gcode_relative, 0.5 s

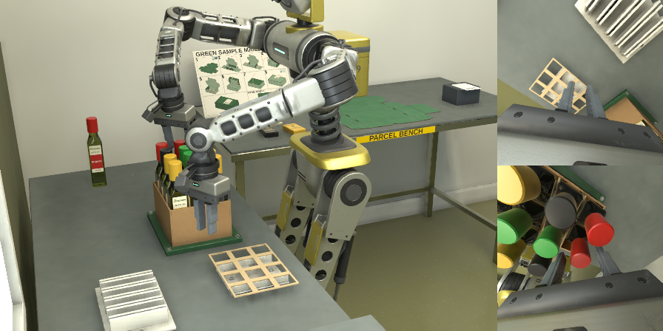R 404 -8 977, -15 -14 -98, 70 -72 0, 56. L 437 391 922, 0 0 -100, 52 -85 0, 22. Base. Camera 714 1587 1522, -28 -89 -35, -95 31 -3

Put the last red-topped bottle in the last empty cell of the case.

T1 G91 G1 X12.7 Y-17.8 Z48.9 A0.5 B-0.6 C0.0 S55.6
